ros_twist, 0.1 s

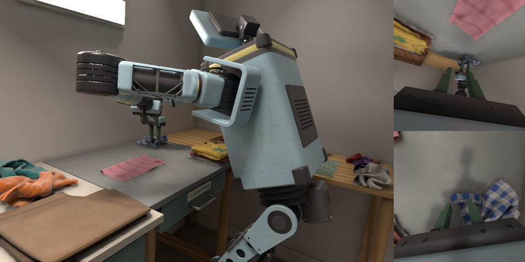R 617 -69 874, -2 0 -100, 100 2 -2, 36. L 438 139 1014, 36 -67 -65, 88 47 0, 35. Base. Camera -325 909 1192, 55 -81 -19, -82 -57 7

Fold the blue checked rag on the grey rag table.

right_twist: {linear: {x: -0.004, y: 0.007, z: -0.004}, angular: {x: 0.09, y: -0.03, z: 0.51}}
right_gripper: {position: 0.036}
left_twist: {linear: {x: 0.000, y: 0.000, z: 0.000}, angular: {x: 0.00, y: 0.00, z: 0.00}}
left_gripper: {position: 0.035}
cmd_vel: {linear: {x: 0.000, y: 0.000}, angular: {z: 0.00}}
